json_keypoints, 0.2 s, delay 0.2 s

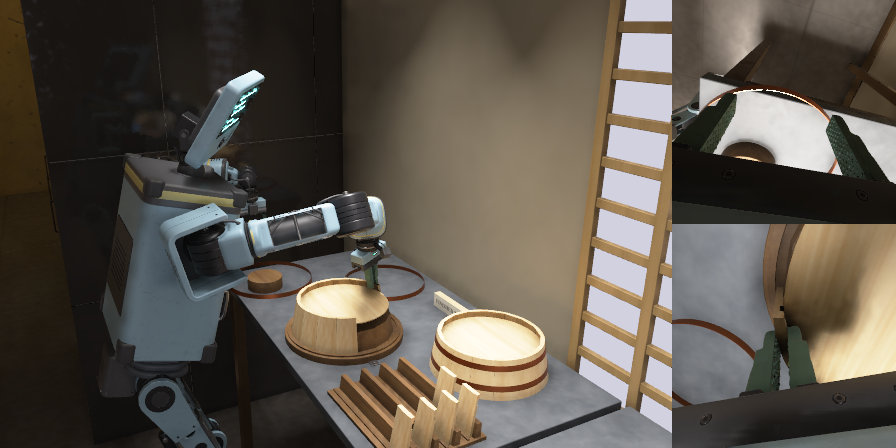R 549 -89 120, 15 6 -99, -92 -35 -16, 10. L 372 500 131, 0 -2 -100, 100 2 0, 88. Base. Camera -301 -1572 884, 42 85 -32, 89 -45 -1
{"right": {"points": [530.7, -95.2, 238.7, 562.7, -83.4, 122.7, 535.5, -93.8, 117.9]}, "left": {"points": [371.9, 502.2, 250.8, 425.6, 501.2, 130.6, 317.5, 499.2, 131.0]}, "base": [0.0, 0.0, 0.000]}

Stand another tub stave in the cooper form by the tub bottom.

{"right": {"points": [530.7, -95.2, 237.7, 567.8, -81.4, 122.6, 530.5, -95.7, 116.0]}, "left": {"points": [371.9, 502.1, 250.9, 425.6, 501.1, 130.7, 317.5, 499.1, 131.1]}, "base": [0.1, 0.0, 0.000]}
